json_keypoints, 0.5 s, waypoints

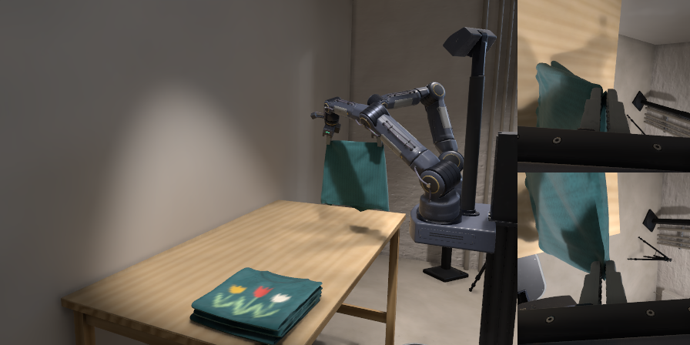R 363 -184 419, 5 -58 -81, 0 -81 58, 5. L 613 -184 420, 28 -56 -78, 0 -81 59, 6. Base. Camera -97 1879 604, 47 -87 -16, -88 -47 0
{"right": {"points": [356.8, -114.0, 517.1, 363.1, -173.5, 412.3, 363.1, -193.7, 426.7]}, "left": {"points": [579.5, -116.2, 513.0, 613.3, -194.2, 427.2, 613.2, -172.8, 411.8]}, "base": [0.0, 0.0, 0.000]}

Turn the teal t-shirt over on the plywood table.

{"right": {"points": [357.8, -111.9, 517.0, 363.9, -173.7, 413.8, 363.9, -190.0, 425.5]}, "left": {"points": [580.8, -114.1, 513.0, 614.5, -192.4, 427.5, 614.4, -170.9, 411.9]}, "base": [-1.3, -0.7, 0.000]}
